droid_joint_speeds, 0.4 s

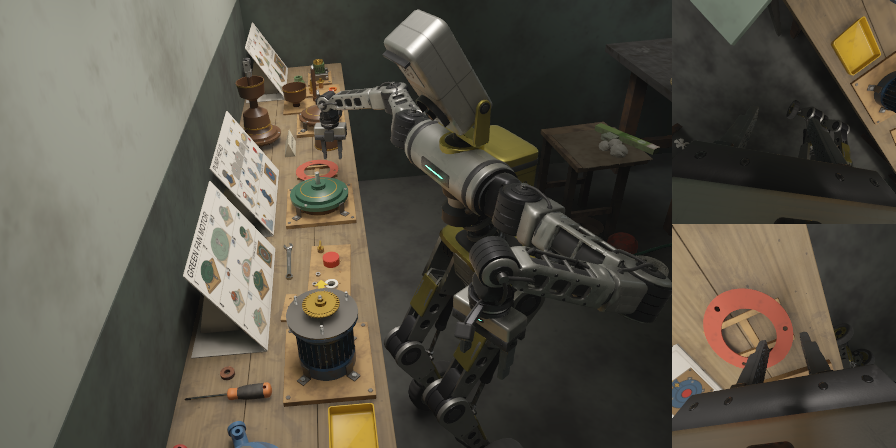R joints 103 116 -114 58 -88 77 -116, 74 -744 76, 1 0 -100, -85 53 0, 44. L joints 99 95 -73 111 99 -114 32, 299 460 302, 0 0 -100, 25 -97 0, 70. Torso joints 390. Base. Camera 745 992 1064, -29 -77 -57, -91 40 -8

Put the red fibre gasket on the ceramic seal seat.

[0.13, -0.05, -0.31, -0.10, 0.09, -0.17, -0.02, 0.60, 0.00, 0.00, 0.00, 0.00, 0.00, 0.00, 0.00, 0.37, 0.000, 0.000, 0.000, 0.000]
